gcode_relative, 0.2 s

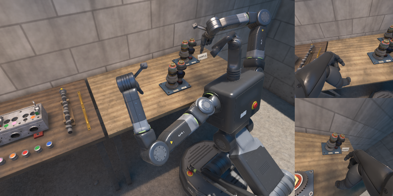R 422 -157 265, 11 9 -99, 63 -78 0, 51, tips 14 1 124, 15 92 125, 7 44 74, -10 40 66, -21 39 60. L 347 415 256, 0 -50 -86, -100 0 0, 27, tips 15 -18 124, 15 -76 125, 7 -43 74, -10 -40 66, -21 -39 59. Base. Camera -270 781 842, 61 -42 -67, -60 -80 -5

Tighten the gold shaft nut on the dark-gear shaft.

T1 G91 G1 X-6.2 Y-22.8 Z3.2 A0.9 B-1.2 C4.9 S51.3
T2 G91 G1 X0.0 Y-0.3 Z0.1 A0.0 B0.0 C0.0 S26.7
